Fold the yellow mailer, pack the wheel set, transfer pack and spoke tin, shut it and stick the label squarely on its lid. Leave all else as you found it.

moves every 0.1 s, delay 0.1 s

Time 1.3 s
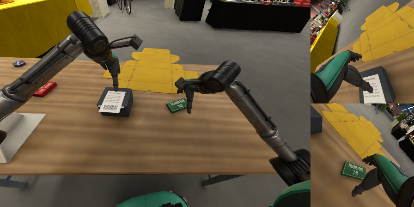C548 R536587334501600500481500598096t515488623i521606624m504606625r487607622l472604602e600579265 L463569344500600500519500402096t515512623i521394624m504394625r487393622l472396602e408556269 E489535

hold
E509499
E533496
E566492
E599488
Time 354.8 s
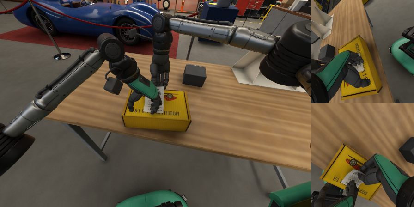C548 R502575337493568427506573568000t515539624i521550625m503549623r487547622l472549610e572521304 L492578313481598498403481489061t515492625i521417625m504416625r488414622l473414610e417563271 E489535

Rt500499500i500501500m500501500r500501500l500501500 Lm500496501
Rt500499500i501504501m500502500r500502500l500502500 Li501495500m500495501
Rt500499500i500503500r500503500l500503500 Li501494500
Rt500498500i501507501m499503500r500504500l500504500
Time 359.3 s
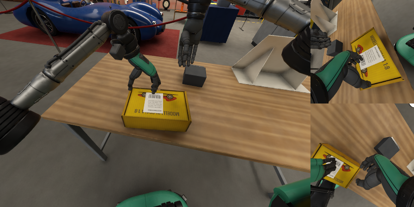C548 R531551353493568427506573568042t515518624i521576625m504576626r487576622l473579610e577513300 L488570334480598498403480489082t515501625i521403625m504405625r488405622l473407608e424551279 E489536

R513490498t500483500i500517500m500517500r500517500l500512498 L451479489
Rt500485500i500515500m500515500r500516499l500510497 L450480490m500499500
Ri500509500r500510499l500508497 L451479490e470490485
Rl500505498 L454480490e469483484
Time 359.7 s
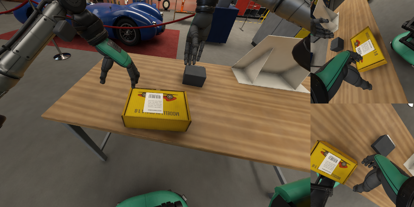C548 R536548353493568427506573568087t515496625i521598625m504598626r487598621l473595607e580512299 L465559329480598498403480489089t515505625i521401626m504402625r488401622l472402606e408547272 E489535

L471487493e479486489
hold
hold
hold
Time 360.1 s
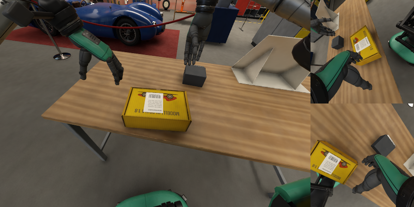C548 R536548353493568427506573568089t515495625i521599625m504599626r487599621l472599605e580512299 L457556327480598498403480489089t515505625i521401626m504402625r488401622l472402606e402544269 E489535

R500499500
hold
hold
hold
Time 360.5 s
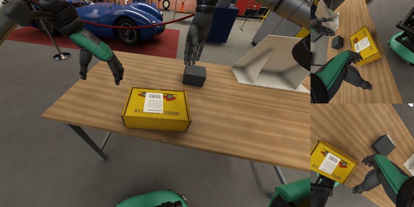C548 R536547353493568427506573568089t515495625i521599625m504599626r487599621l472599605e580512299 L457556327479598498403479489089t515505625i521401626m504402625r488401622l472402606e402544269 E489535

hold
hold
hold
hold
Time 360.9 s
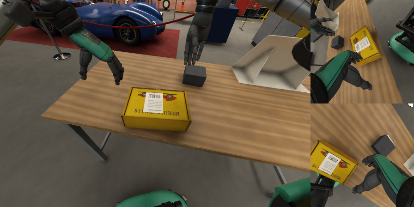C548 R536547353493568427506573568089t515495625i521599625m504599626r487599621l472599605e580512299 L457556327479598498403479489089t515505625i521401626m504402625r488401622l472402606e402544269 E489535

hold
hold
hold
hold
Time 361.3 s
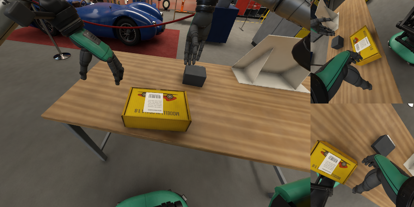C548 R536547353493568427506573568089t515495625i521599625m504599626r487599621l472599605e580512299 L457556327479598498403479489089t515505625i521401626m504402625r488401622l472402606e402544269 E489535

done
